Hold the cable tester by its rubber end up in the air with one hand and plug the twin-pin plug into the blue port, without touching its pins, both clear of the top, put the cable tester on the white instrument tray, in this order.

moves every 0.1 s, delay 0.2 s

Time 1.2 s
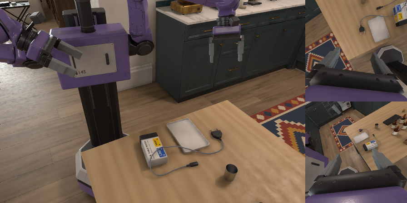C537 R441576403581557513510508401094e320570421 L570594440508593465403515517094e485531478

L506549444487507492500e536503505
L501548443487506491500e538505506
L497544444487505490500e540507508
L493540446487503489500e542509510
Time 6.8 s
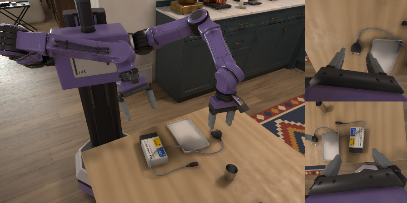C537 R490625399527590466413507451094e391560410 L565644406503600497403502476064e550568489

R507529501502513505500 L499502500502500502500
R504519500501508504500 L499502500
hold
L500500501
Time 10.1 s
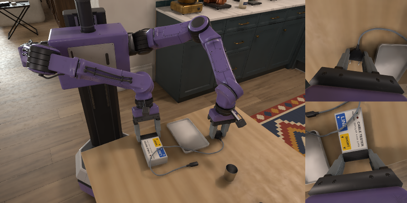C537 R495653397511593466404500471070e409576412 L565658406500600501403500476039e550574483

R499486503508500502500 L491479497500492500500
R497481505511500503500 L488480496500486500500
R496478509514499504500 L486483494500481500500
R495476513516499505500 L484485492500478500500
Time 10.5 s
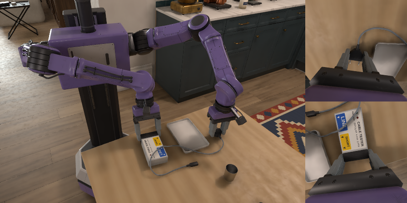C537 R495651398510595470404500471070e409576412 L564653405500600500404500473039e550572484

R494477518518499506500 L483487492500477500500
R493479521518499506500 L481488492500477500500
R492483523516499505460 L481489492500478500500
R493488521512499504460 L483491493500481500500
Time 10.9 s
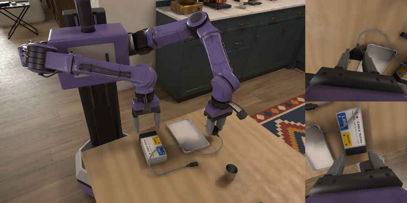C537 R494643402505599487405501470063e408575412 L559648403500600500413500450039e548569483

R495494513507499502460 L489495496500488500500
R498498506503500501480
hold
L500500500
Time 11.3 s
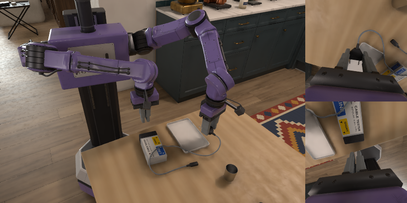C537 R491639409499600503405500469008e408574412 L553645401500600500427500432039e546567481

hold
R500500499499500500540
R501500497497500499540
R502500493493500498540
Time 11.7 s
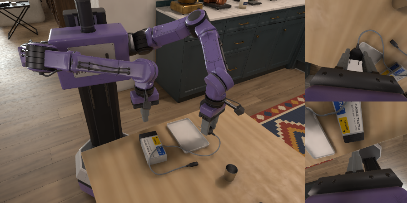C537 R491639409499600504405500469000e408574412 L553645401500600500428500431039e546567481

R504500488489500496540
R505502484485500495540
R506505482482500494517
R505509483480500494500
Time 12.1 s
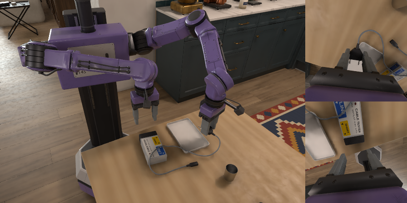C537 R492639407501600497405500469077e408574412 L553645401500600500428500431039e546567481

R504514486480500494500
R503519490482500495500
R502527494488500496500
R501531497
